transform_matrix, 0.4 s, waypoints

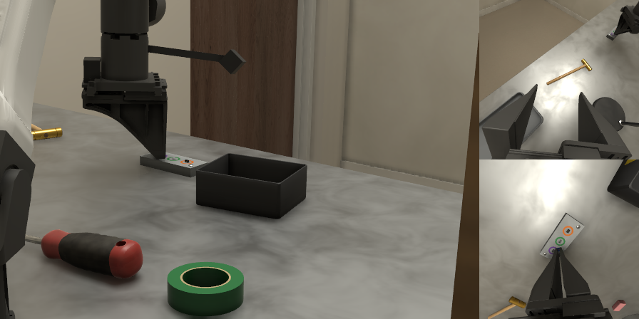R 440 -67 24, -2 1 -100, -61 -79 1, 5. L 369 315 118, 58 -50 -65, -72 -68 -12, 75. Camera -179 -813 291, 69 67 -28, 70 -71 2
right matrix: 0.792 -0.609 -0.024 0.440 -0.609 -0.793 0.008 -0.067 -0.023 0.008 -1.000 0.024; gripper: 0.005
left matrix: 0.384 -0.720 0.577 0.369 -0.532 -0.684 -0.499 0.315 0.754 -0.116 -0.646 0.118; gripper: 0.075

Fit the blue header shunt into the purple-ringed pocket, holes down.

right matrix: 0.792 -0.609 -0.023 0.440 -0.609 -0.793 0.008 -0.067 -0.024 0.008 -1.000 0.024; gripper: 0.000
left matrix: 0.384 -0.721 0.577 0.369 -0.533 -0.684 -0.499 0.315 0.754 -0.115 -0.647 0.118
